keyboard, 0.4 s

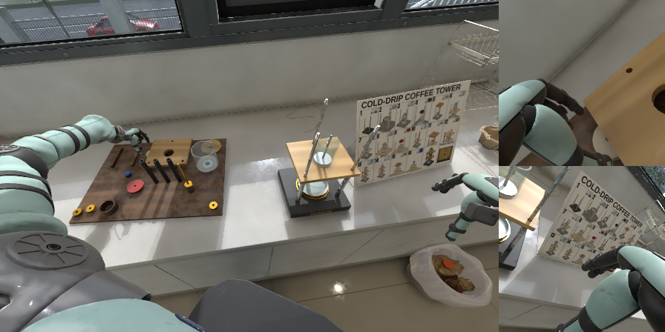R 342 330 160, 0 100 0, 38 0 93, 81, tips 13 -10 103, 18 89 104, 3 90 105. L -455 542 569, 18 98 0, 0 0 -100, 37, tips 13 -5 104, 13 -74 105, 6 -37 62. Base. Head 22 45. Camera 1384, -3 77 64, 100 4 0

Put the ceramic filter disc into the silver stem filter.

L> f27 w3 x1
